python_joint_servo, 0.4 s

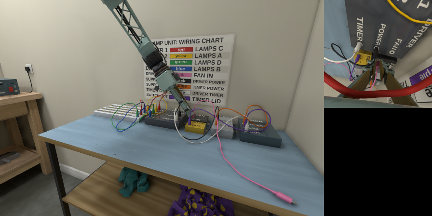R joints 18 57 78 -56 42 107, 937 -496 910, 7 -60 -80, 99 12 -1, 12. Torso joints 145. Camera 185 -648 1155, 89 36 -29, 38 -92 0
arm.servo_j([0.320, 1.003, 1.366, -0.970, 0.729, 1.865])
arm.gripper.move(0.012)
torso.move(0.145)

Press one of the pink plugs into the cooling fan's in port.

arm.servo_j([0.321, 1.014, 1.371, -0.986, 0.713, 1.887])
arm.gripper.move(0.000)
